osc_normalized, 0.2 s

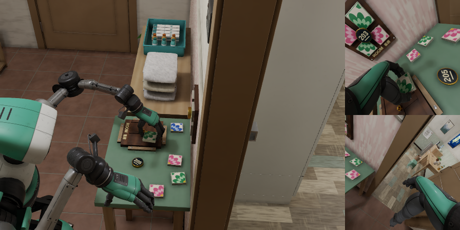R 535 -253 284, 0 0 -100, 100 0 0, 96, tips 15 -12 123, 21 106 124, 4 106 125, -13 107 122, -28 104 102. L 605 246 60, 2 -1 -100, -97 25 -3, 51, tips 16 -13 124, 24 -78 125, 6 -78 125, -10 -42 56, -22 -41 51. Base. Camera 590 -869 1138, 7 75 -65, 100 -6 3

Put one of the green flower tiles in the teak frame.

[0.000, 0.000, 0.000, 0.000, 0.000, 0.000, -1.00, 0.000, 0.000, 0.000, 0.000, 0.000, 0.000, 0.000, 0.000, 0.000, 0.000, 0.000, 0.000, 0.000, 0.000, 0.000, 0.030, 0.097, -0.028, 0.001, -0.003, 0.160, 0.25, 0.000, 0.000, 0.000, 0.000, 0.000, 0.000, 0.000, 0.000, 0.000, 0.000, 0.000, 0.000, 0.000, 0.000, 0.000, 0.000, 0.000, 0.000]
